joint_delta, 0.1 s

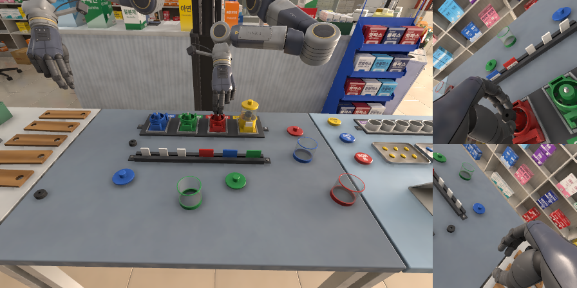R joints 98 97 -90 107 105 -52 -14, 415 -388 202, 0 0 -100, 94 33 0, 27, tips 15 26 125, 24 68 126, 6 67 125, -10 40 66, -21 39 60. L joints 24 71 -106 126 30 -99 106, 355 49 87, 0 0 -100, -100 -6 0, 17, tips 15 -31 124, 24 -63 125, 7 -63 125, -10 -42 56, -21 -41 51. Torso joints 566. Base. Camera 982 36 445, -77 1 -64, 0 100 2

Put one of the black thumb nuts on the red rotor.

R500500500500500500500499t500500500i500500500m500500501r500500500l500500500 L502496492497492505501485t502481493i498510497m499509496r500500500l501500500 B500500500
